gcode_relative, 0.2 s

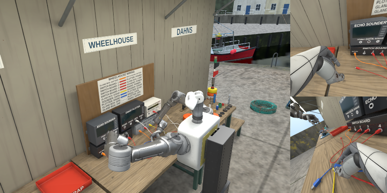R 496 -132 56, -67 54 -51, 63 78 0, 1, tips 17 39 133, 17 63 135, 7 48 68, -11 46 60. L 500 344 252, 17 -38 -91, -91 -42 0, 16, tips 15 -28 134, 16 -74 135, 7 -47 80, -11 -44 71. Base. Camera -456 1078 1168, 61 -69 -38, -76 -65 -3

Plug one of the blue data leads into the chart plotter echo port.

T1 G91 G1 X0.0 Y0.0 Z0.0 A0.0 B0.1 C0.0 S0.0
T2 G91 G1 X0.0 Y0.0 Z0.0 A0.0 B0.0 C0.0 S15.9
